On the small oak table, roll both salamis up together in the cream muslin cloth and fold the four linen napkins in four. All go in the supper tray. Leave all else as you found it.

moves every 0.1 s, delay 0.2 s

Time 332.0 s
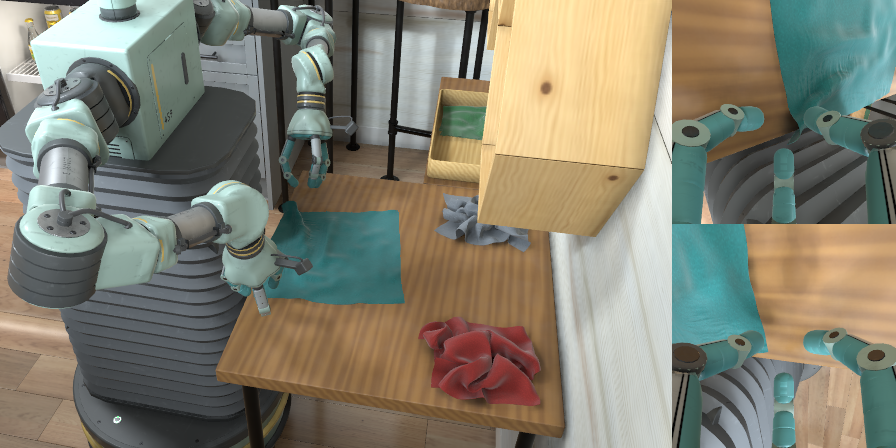C538 R466702457507596528429524434038t500473646i523513647m477513646e420622390 L484701541495583444536449422038t500527646i523486646m477486647e484657644

R513490500496508499500t500498500i501501500m499501500 L513490496509491500500t500502500
R514490500496509499500i501501500m499501500 L514490496509490500500
R516489500495510499500i501501500m499501500 L515490495510489500500i501499500m499499500
R517489500495511498500t500499500 L517490495510489500500t500501500
R519488501495512497500t500499500i501501500m499501500 L518490494510488499500t500501500i502499500m498499500
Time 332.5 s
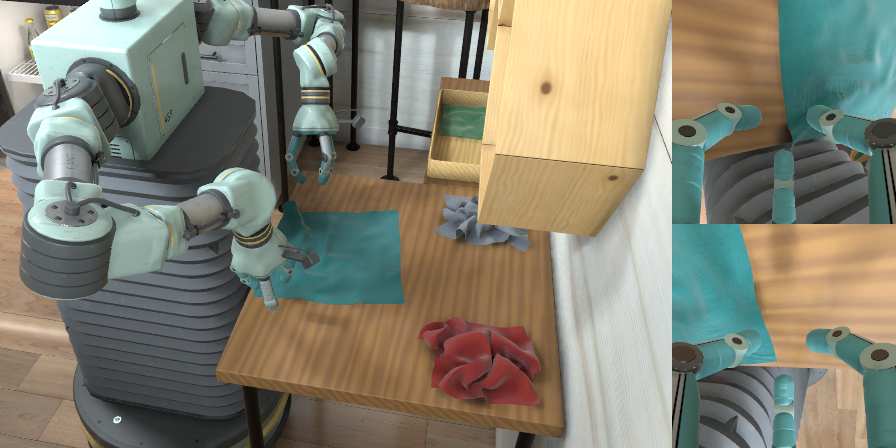C538 R471698457510597523423522441043t500470647i525514647m475515647e423620391 L489697540501589454545459421043t500530646i525485646m475485647e492654636

R521488502495513497500 L520490494510487498500i501500500
R518490502496511498500e519489509 L516491494509488498500m499500500
hold
L504496499
R500498501
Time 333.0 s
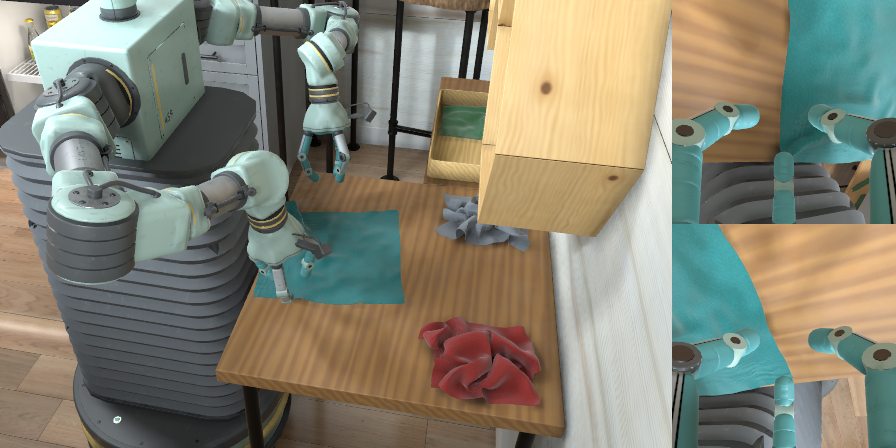C538 R478694457515598515415521452046t500469647i526515647m474516647e430616394 L496694538508594466556468424046t500531647i527484646m473484647e500649625

hold
L499499500
R500499501499500499500 L499500500
R502503503498500498500 L498503498502497498500
R505507506497501496500 L496507496504493496500
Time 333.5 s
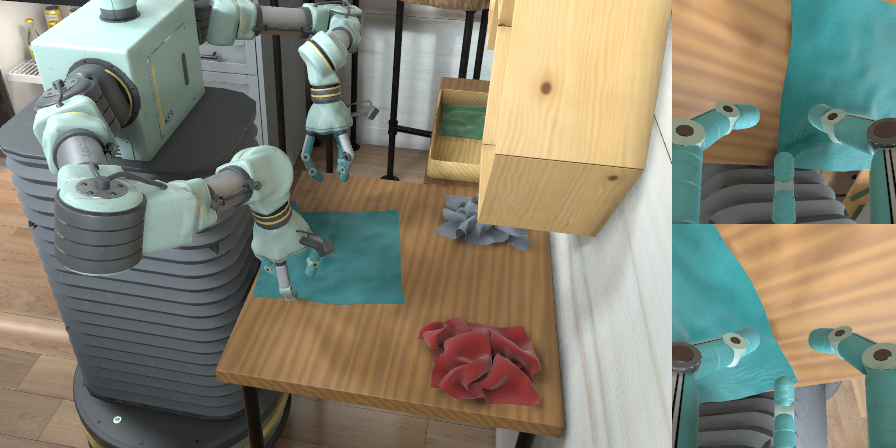C538 R480693457516598513413520455046t500469647i527516647m473516647e431615395 L498693537510595470560470426046t500531647i527485646m473485647e501647623

R508510508497501495500 L494510494505490495500
R510511509496501494500 L494511493506489495500
R510511509496501495500 L494511493506489495500
R510511509496501495500 L494511493506489494500
R510511509496501494500 L495511493506489494500e512493468
